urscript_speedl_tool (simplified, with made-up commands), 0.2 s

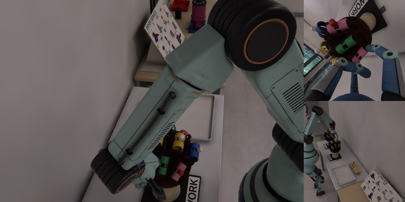R -37 638 466, 24 77 60, -96 28 3, 58, tips 0 29 102, 35 21 147, -36 20 147. Base. Camera 867, -4 65 75, 100 5 0

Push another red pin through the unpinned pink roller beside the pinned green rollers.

speedl(in_tool([0.003, 0.007, -0.017, 0.00, 0.00, 0.00]), a=5)
rq_move(151)
set_thumb([0.000, 0.000, 0.000])
set_index([0.000, 0.000, 0.000])
set_middle([0.000, 0.000, 0.000])
set_base([0.000, 0.000, 0.00])
